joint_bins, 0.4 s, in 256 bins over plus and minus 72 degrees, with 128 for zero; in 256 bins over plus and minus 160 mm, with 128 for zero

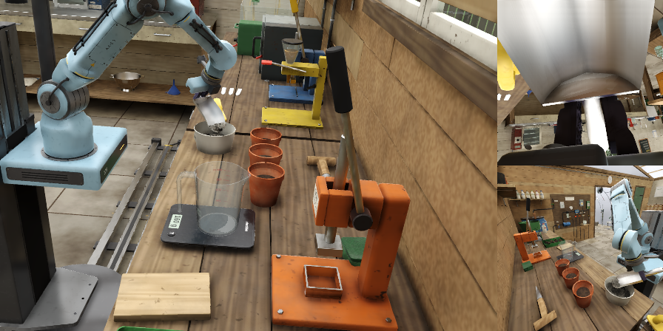R joints 16 37 47 109 -13 64 52, 443 212 153, -36 37 -85, -71 -70 0, 17. Torso joints 540. Camera 628 -1308 668, 0 89 -45, 100 4 7

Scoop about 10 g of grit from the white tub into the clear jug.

106 117 113 138 115 107 155 0 128
